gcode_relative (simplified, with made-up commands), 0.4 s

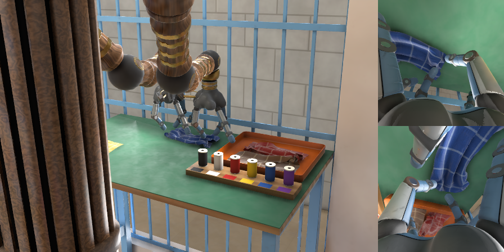R 753 33 30, 0 0 -100, 89 -46 0, 37, tips 0 -28 179, 143 0 161, 0 29 178, -145 0 159. L 755 219 31, 0 0 -100, -89 46 0, 34, tips 0 28 178, 142 0 161, 0 -26 177, -145 0 159. Base. Camera -651 -724 618, 81 49 -33, 51 -86 -2

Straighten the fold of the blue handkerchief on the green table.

T1 G91 G1 X-0.2 Y3.4 Z-13.0 A-0.1 B0.3 C-1.6 S24.9
T1 M100 (thumb) 0.0 1.9 -1.2
T1 M100 (index) -0.4 0.0 0.3
T1 M100 (middle) 0.0 -3.0 -1.6
T1 M100 (ring) 0.7 0.1 0.6
T2 G91 G1 X-2.3 Y-1.6 Z-13.5 A0.0 B0.1 C-1.5 S27.5
T2 M100 (thumb) 0.0 -0.4 2.1
T2 M100 (index) 0.1 0.0 -0.4
T2 M100 (middle) 0.0 -1.7 3.2
T2 M100 (ring) -0.7 0.0 -1.5
